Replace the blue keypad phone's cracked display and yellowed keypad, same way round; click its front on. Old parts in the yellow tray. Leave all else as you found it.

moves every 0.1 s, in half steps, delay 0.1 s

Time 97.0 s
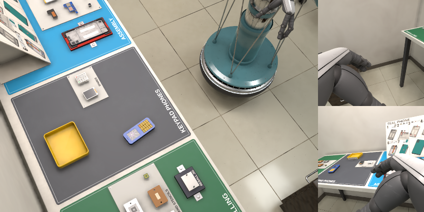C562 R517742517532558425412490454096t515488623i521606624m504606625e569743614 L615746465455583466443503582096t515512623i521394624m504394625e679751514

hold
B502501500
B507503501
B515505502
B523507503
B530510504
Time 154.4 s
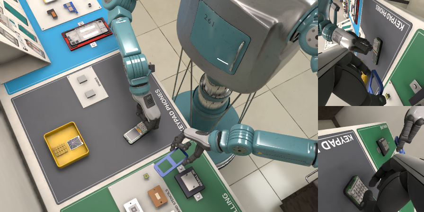C562 R504777379478596482563500422002t518533606i518556608m506544574e479731473 L532763347450576459563500422027t515482625i515426625m506454562e638709333

Rt500503500i501495500
Rt500499500i499506500
R500504500t500493501i498513499
R501510497t499488500i498518499
R501514497t499488499i498514499
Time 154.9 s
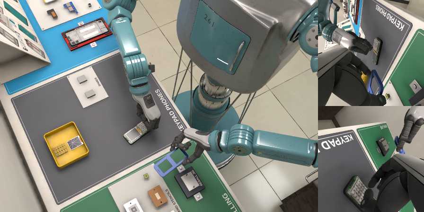C562 R504777378478596482563500422006t518532607i518562608m506544574e480731473 L532763347450576459563500422027t515482625i515426625m506454562e638709333

R499516498t499491500i499509500
R500516500t499495500
R500516500
R500514500
R500510500
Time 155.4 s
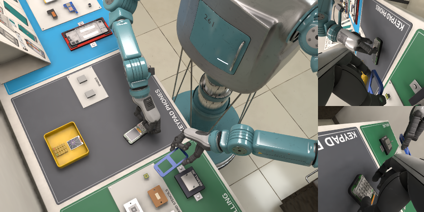C562 R504781378478596482563500422023t516521607i517573607m506544574e481732473 L532763347450576459563500422027t515482625i515426625m506454562e638709333

R500506500
hold
hold
hold
Rt501505500i501495500
hold
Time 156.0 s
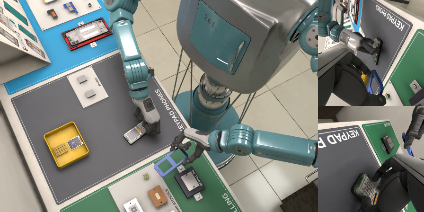C562 R504782378478596482563500422022t516521607i517572607m506544574e481732473 L532763347450576459563500422027t515482625i515426625m506454562e638709333

Rt500501500i500499500
Rt500502499i500499499m500500498
Rm500500497
Rm500500497 Lt500482496
Rt500502500i500498500m500500497
Rm500500497
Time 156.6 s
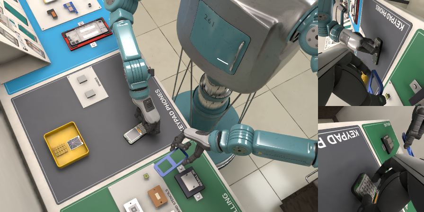C562 R504782378478596482563500422017t517525606i517570607m506544571e481732473 L532763347450576459563500422027t514482624i515426625m506454562e638709333

Rt500501500i500499500m500500499
Rt500500499i500500499m500500502
Rt500499500i500501500
Rt500498500i500502500
Rt500497500i500503500
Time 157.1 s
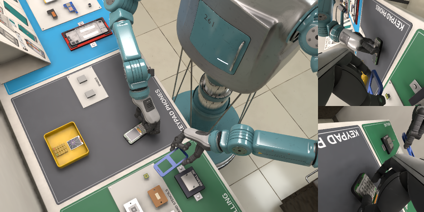C562 R504782378478596482563500422018t517524606i517570607m506544571e481732473 L532763347450576459563500422027t514482624i515426625m506454562e638709333

Rt500497500m500500501
Ri500502500m500500502
Rt500498500
hold
Rm500500501
Lt502482497
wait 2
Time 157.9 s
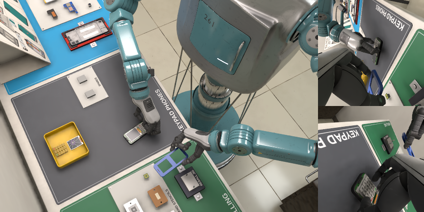C562 R504782378478596482563500422024t517520606i517573607m506544574e481732473 L532763347450576459563500422027t514482624i515426625m506454562e638709333

R498482501
R497462507i499501500
R484454523496500505500
R469456541490500511500t499498500i499502500 L498500504
R456462561486500519500 L485502521
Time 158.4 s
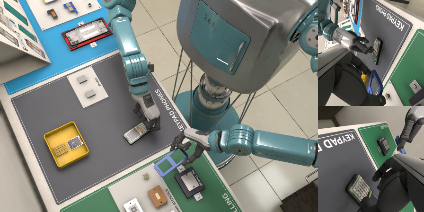C562 R502775381475595480563500422024t517520606i516574607m506544574e477729479 L532763346450576459563500422027t514482624i515426625m506454562e638709333

R450466573484500523500t500498500i500502500 L468506542499500503500
R446468578481498522500 L454510558
R446470578481498522500t500498501i500502501 L449512569499498503500
R446470578482500524500 L445512574498498504500
R450472573484500523500 L445512574
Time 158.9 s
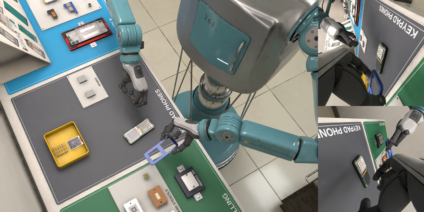C562 R487765400458583465563499423028t516517607i516577607m506544574e473719507 L521765360448575459563501423027t514482624i515426625m506454562e626723339

R460478559488500518500 L447512570499500503500
R471484540491500513500 L451514565499500503500
R484492520494500506500 L458514556
L464514544
L477514527
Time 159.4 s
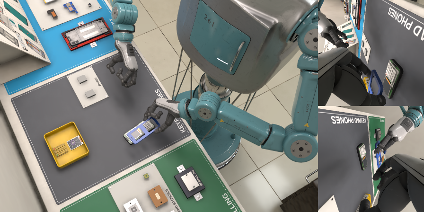C562 R479760412448574457563500423029t516516607i516577608m506544574e473710519 L508769377447574458563502423027t514482624i515426625m506454562e612735350

L490512511
R500500500 L498508504
hold
hold
hold
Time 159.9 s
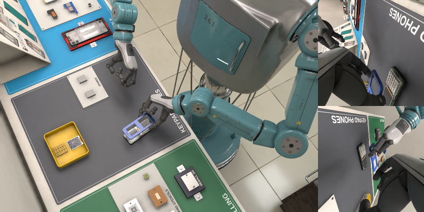C562 R479760412448574458563500423029t516516607i516577608m506544574e473710519 L506771380447574458563502423027t514482624i515426625m506454562e611736351

hold
hold
L503498501
Lt503482496i502516497
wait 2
L500514500502502499500
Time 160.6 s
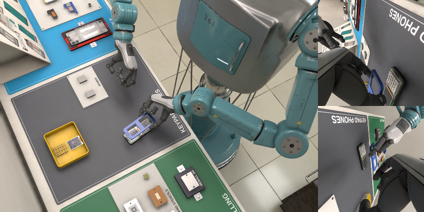C562 R479760412448574458563500423029t516516607i516577608m506544574e473710519 L506771380447574458563502423027t516482624i514426626m506454562e611736351

L500526500
L500532500
L501532502
L500526500
L500520500
